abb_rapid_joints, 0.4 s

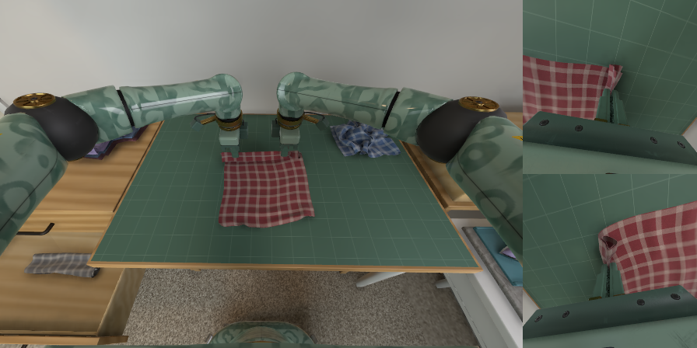R joints 96 13 -96 66 112 -93 -8, 613 -71 846, 9 1 -100, -100 0 -9, 3. L joints 97 15 -98 68 113 -92 -9, 610 82 844, 9 0 -100, 100 -1 9, 3. Torso joints 253. Base. Head 0 52. Camera 179 0 1281, 62 0 -78, 0 -100 0
T_ROB_R: MoveAbsJ [95.8,12.9,-95.6,65.6,112.0,-93.3,-8.1], vmax, fine, tool0;
T_ROB_R: g_MoveTo 2.7;
T_ROB_L: MoveAbsJ [97.0,14.8,-98.1,68.0,112.6,-91.7,-8.8], vmax, fine, tool0;
T_ROB_L: g_MoveTo 2.5;
Set_torso [253.0];
Set_base [0.0,0.0,0.0];
Set_head [0.1,51.6];

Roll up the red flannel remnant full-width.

T_ROB_R: MoveAbsJ [96.3,14.9,-96.8,71.1,107.3,-90.7,-4.3], vmax, fine, tool0;
T_ROB_R: g_MoveTo 0.0;
T_ROB_L: MoveAbsJ [97.4,16.8,-98.9,73.6,107.7,-88.8,-5.5], vmax, fine, tool0;
T_ROB_L: g_MoveTo 0.0;
Set_head [0.1,51.7];
